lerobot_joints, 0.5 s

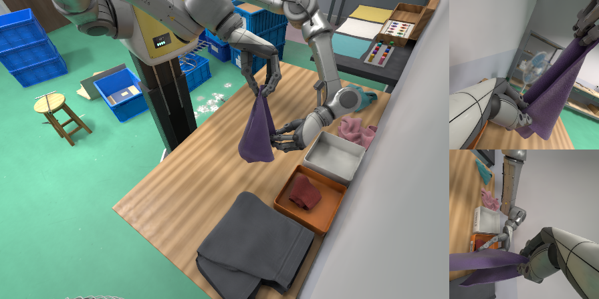R joints 130 49 -125 125 46 -41 64, 633 -40 1239, 44 -32 -84, 59 81 0, 0, tips 18 45 133, 25 61 135, 6 61 135, -11 56 131. L joints 83 31 -123 53 23 67 125, 659 2 1049, -72 -48 -50, -56 83 0, 0, tips 17 -42 136, 26 -55 136, 7 -54 137, -11 -51 131. Torso joints 824. Base. Camera 955 -396 1601, -51 36 -78, 64 76 -7
{"right_j1.pos": 129.8, "right_j2.pos": 48.7, "right_j3.pos": -125.0, "right_j4.pos": 125.1, "right_j5.pos": 46.3, "right_j6.pos": -40.8, "right_j7.pos": 64.5, "right_grip.pos": 0, "right_thumb_x.pos": 17.7, "right_thumb_y.pos": 44.9, "right_thumb_z.pos": 132.9, "right_index_x.pos": 25.4, "right_index_y.pos": 60.8, "right_index_z.pos": 135.1, "right_middle_x.pos": 6.4, "right_middle_y.pos": 61.4, "right_middle_z.pos": 135.3, "right_ring_x.pos": -11.1, "right_ring_y.pos": 55.9, "right_ring_z.pos": 131.4, "left_j1.pos": 83.5, "left_j2.pos": 30.9, "left_j3.pos": -123.5, "left_j4.pos": 52.6, "left_j5.pos": 23.0, "left_j6.pos": 67.5, "left_j7.pos": 125.0, "left_grip.pos": 0, "left_thumb_x.pos": 16.9, "left_thumb_y.pos": -41.6, "left_thumb_z.pos": 135.7, "left_index_x.pos": 26.0, "left_index_y.pos": -54.8, "left_index_z.pos": 135.9, "left_middle_x.pos": 6.9, "left_middle_y.pos": -53.9, "left_middle_z.pos": 136.8, "left_ring_x.pos": -10.9, "left_ring_y.pos": -51.0, "left_ring_z.pos": 130.9, "t1.pos": 823.6, "forward.pos": 0.0, "left.pos": 0.0, "turn_left.pos": 0.0}

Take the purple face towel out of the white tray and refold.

{"right_j1.pos": 129.1, "right_j2.pos": 49.0, "right_j3.pos": -124.6, "right_j4.pos": 125.2, "right_j5.pos": 47.2, "right_j6.pos": -41.0, "right_j7.pos": 65.8, "right_grip.pos": 0, "right_thumb_x.pos": 18.7, "right_thumb_y.pos": 57.6, "right_thumb_z.pos": 128.7, "right_index_x.pos": 23.3, "right_index_y.pos": 52.0, "right_index_z.pos": 131.9, "right_middle_x.pos": 6.2, "right_middle_y.pos": 56.4, "right_middle_z.pos": 133.2, "right_ring_x.pos": -11.1, "right_ring_y.pos": 56.7, "right_ring_z.pos": 131.4, "left_j1.pos": 85.1, "left_j2.pos": 39.8, "left_j3.pos": -120.6, "left_j4.pos": 67.9, "left_j5.pos": 22.4, "left_j6.pos": 53.8, "left_j7.pos": 123.6, "left_grip.pos": 0, "left_thumb_x.pos": 19.8, "left_thumb_y.pos": -64.0, "left_thumb_z.pos": 126.9, "left_index_x.pos": 22.2, "left_index_y.pos": -42.3, "left_index_z.pos": 130.7, "left_middle_x.pos": 5.8, "left_middle_y.pos": -46.1, "left_middle_z.pos": 132.9, "left_ring_x.pos": -11.0, "left_ring_y.pos": -50.9, "left_ring_z.pos": 130.9, "t1.pos": 823.6, "forward.pos": 0.0, "left.pos": 0.0, "turn_left.pos": 0.0}
